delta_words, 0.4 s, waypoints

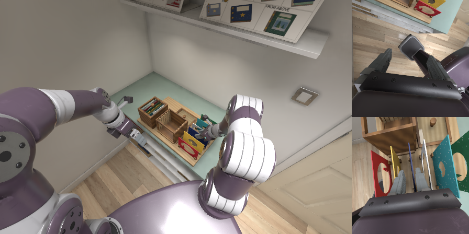R 144 751 475, -43 82 38, 65 -1 76, 29. L -170 499 303, 26 96 5, 80 -19 -56, 94. Base. Camera 1710, 0 77 63, 100 0 0

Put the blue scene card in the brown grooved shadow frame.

R left 1 near 1 cw 1 close 29 L near 1 tipaway 0 B500500500
